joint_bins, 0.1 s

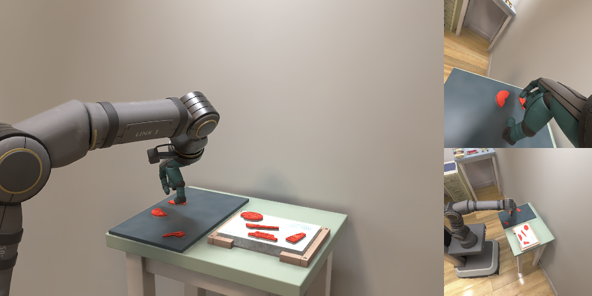R joints 16 9 16 84 33 76 -78, 468 94 43, 1 0 -100, 31 95 0, 29, tips 13 10 91, 13 68 92, 6 36 62. Torso joints 241. Base. Camera -47 -595 378, 66 70 -26, 73 -69 -1

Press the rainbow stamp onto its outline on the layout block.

126 128 129 130 127 125 126 92 128 128 128 128 128 128 128 128 128 128 128 128 128
